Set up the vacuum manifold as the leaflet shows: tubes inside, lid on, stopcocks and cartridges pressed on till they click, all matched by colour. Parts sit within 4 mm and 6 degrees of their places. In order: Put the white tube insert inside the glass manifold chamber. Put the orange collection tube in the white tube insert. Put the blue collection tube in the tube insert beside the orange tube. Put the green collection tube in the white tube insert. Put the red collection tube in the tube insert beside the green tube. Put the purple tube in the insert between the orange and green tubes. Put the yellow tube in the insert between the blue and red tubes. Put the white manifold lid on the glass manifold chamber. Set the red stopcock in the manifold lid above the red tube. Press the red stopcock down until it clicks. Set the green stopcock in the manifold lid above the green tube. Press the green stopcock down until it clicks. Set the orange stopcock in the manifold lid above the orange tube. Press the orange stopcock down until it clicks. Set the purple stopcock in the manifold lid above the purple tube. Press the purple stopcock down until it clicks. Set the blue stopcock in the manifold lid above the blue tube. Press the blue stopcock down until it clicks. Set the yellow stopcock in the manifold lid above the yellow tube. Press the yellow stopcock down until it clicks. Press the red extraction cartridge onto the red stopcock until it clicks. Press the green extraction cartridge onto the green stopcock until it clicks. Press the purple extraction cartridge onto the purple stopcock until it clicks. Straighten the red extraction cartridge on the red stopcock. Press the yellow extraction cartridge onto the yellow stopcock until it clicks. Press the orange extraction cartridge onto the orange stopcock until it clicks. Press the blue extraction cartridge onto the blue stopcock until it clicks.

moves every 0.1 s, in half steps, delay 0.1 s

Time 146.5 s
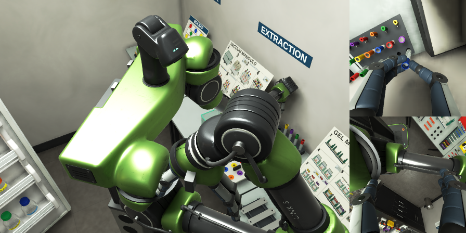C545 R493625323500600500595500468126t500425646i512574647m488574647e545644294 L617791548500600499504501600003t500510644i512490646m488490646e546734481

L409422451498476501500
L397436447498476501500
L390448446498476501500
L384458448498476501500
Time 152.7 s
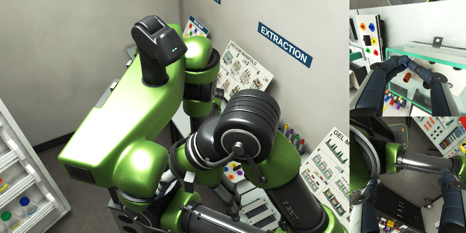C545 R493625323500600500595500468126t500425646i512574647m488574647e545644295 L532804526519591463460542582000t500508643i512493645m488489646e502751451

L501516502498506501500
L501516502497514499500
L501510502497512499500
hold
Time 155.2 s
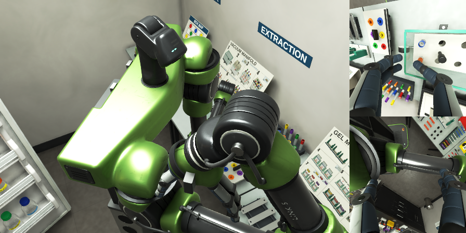C545 R493625323500600500595500468126t500425646i512574647m488574647e545644295 L548792524510594467472534590022t500520645i512481647m488481647e506751455

L623490481516526503500
L623492481518526502500
L621492482518526502500
L621494480517524500500
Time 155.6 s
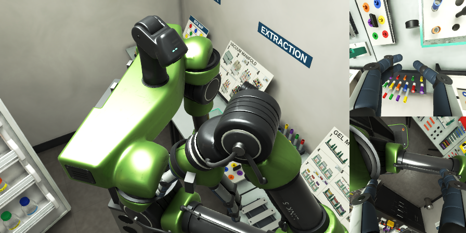C545 R493625323500600500595500468126t500425646i512574647m488574647e545644295 L571790521503597476487524596022t500520645i512481647m488481647e513750459

L623496481516524498500
L623498481516524498500
L621498482516526498500
L621500480516526498500
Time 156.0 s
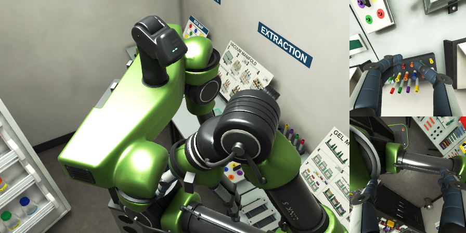C545 R493625323500600500595500468126t500425646i512574647m488574647e545644294 L593790518499599487502513599022t500520645i512481647m488481647e524748462

L621504480518526497500
L621508480518526495500
L619512481518526495500
L615520482517524494500
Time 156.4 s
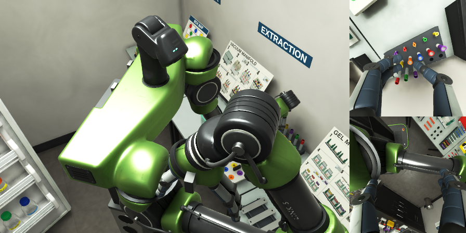C545 R493625323500600500595500468126t500425646i512574647m488574647e545644294 L616791515499600498518503598022t500520645i512481647m488481647e536743464

L609530482517524494500
L591540485515522494500
L560544490511518496500
L532538494507512495500
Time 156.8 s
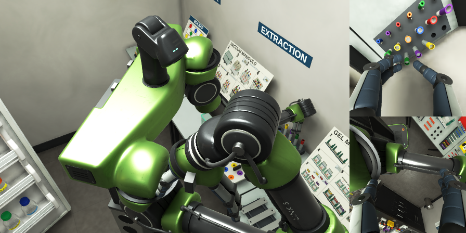C545 R493625323500600500595500468126t500425646i512574647m488574647e545644294 L635797512501600507533493594022t500520645i512481647m488481647e547738464

L510522498
hold
hold
hold
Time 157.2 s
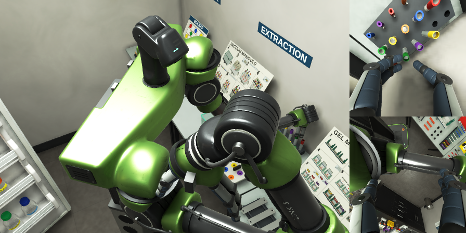C545 R493625323500600500595500468126t500425646i512574647m488574647e545644294 L638801511503600509536490593022t500520645i512481647m488481647e548738464

hold
hold
hold
hold
hold
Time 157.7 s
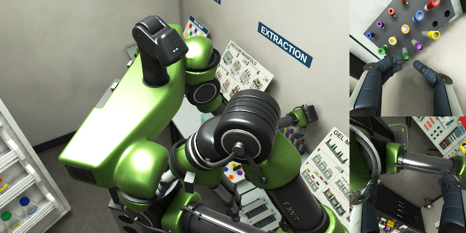C545 R493625323500600500595500468126t500425646i512574647m488574647e545644294 L638801512503600509536490593022t500520645i512481647m488481647e547738464

hold
L498514501502500499500
L498528501
L497536499
L497534499
L496522500
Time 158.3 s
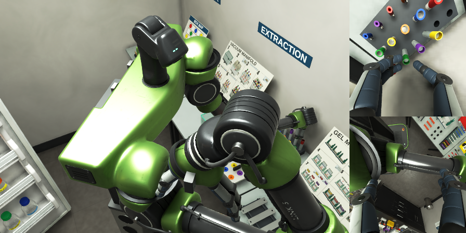C545 R493625323500600500595500468126t500425646i512574647m488574647e545644294 L638806512504599510536489593022t500520645i512481647m488481647e548737464

L496510500
hold
hold
hold
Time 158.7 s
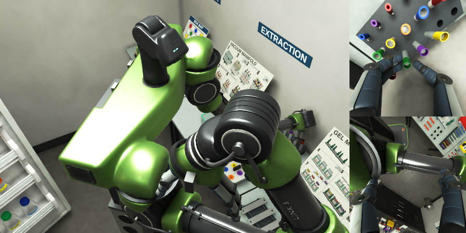C545 R493625323500600500595500468126t500425646i512574647m488574647e545644294 L638809512504599510536489593022t500520645i512481647m488481647e548737464

hold
hold
hold
L497496499
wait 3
Lt500495500i500506500m500505500
hold
Lt500495500i500506499m500505500
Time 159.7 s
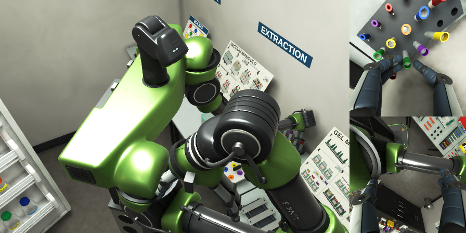C545 R493625323500600500595500468126t500425646i512574647m488574647e545644294 L638808512504599510536489593018t500518646i512483647m488483647e548738464

Lt500495500i500505499m500505500
Lt500498499i500503499m500502499
Lt500490496i500509497m500507497
Lt500482491i500514494m500514494
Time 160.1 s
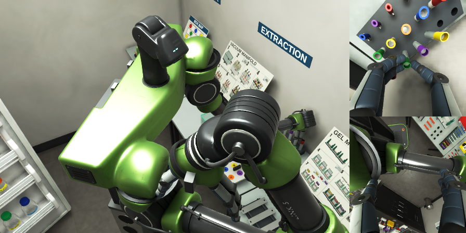C545 R493625323500600500595500468126t500425646i512574647m488574647e545644294 L638808512504599510536489593009t500514645i512488646m488487646e548738464

Lt500478488i500517492m500518492
L497484499t500480489
L497460499i500516493
L492432497500496500500
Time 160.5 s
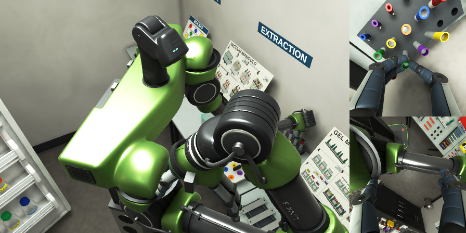C545 R493625323500600500595500468126t500425646i512574647m488574647e545644294 L638807511504599510536489593003t500509643i512491645m488488646e548738464

L481410490500492500500
L460400485498486501500
L436402488498482501500
L414410498498478501500
